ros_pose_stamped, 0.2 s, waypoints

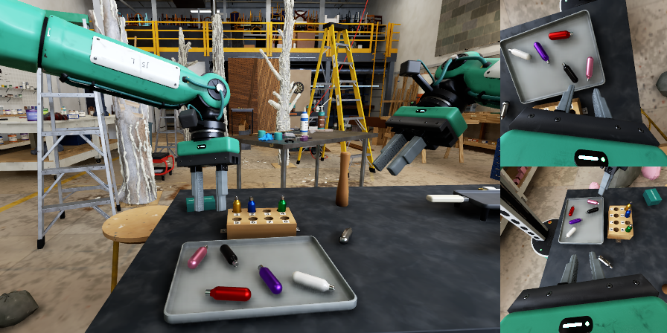R 580 -455 170, -18 69 -70, 97 26 1, 23. L 610 -140 92, -29 -3 -96, 37 92 -14, 36. Camera 129 -193 274, 97 -5 -22, -5 -100 0
right_pose: {position: {x: 0.5803, y: -0.4546, z: 0.1702}, orientation: {x: -0.561, y: -0.732, z: -0.237, w: 0.304}}
right_gripper: {position: 0.0234}
left_pose: {position: {x: 0.6101, y: -0.1397, z: 0.0918}, orientation: {x: -0.199, y: -0.969, z: 0.042, w: 0.140}}
left_gripper: {position: 0.0364}

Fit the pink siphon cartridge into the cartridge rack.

left_pose: {position: {x: 0.5880, y: -0.1294, z: 0.0897}, orientation: {x: -0.151, y: -0.956, z: -0.018, w: 0.251}}
